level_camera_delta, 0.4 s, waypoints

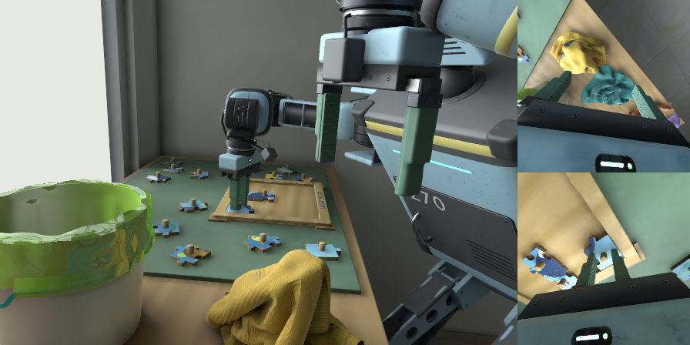R -33 310 860, -1 100 1, -47 0 -88, 28. L 104 87 365, 0 100 0, 43 0 -90, 110. Base. Camera 348, 1 26 96, 100 -4 0

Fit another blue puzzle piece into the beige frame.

R500488500500500500505 L500500500 B500500500
